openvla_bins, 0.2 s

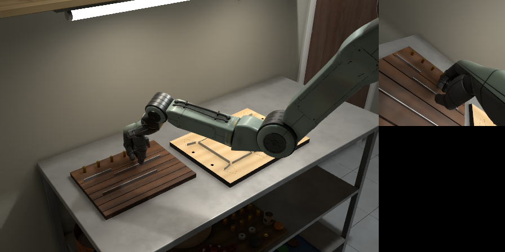R -172 104 1297, 1 86 50, -62 -39 68, 15, tips 20 39 148, 30 74 150, 8 73 150, -13 48 79. Camera 798, -1 -86 -50

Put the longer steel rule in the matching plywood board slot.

128 132 130 128 128 128 27 127 130 128 128 126 128 128 126 128 128 128 128
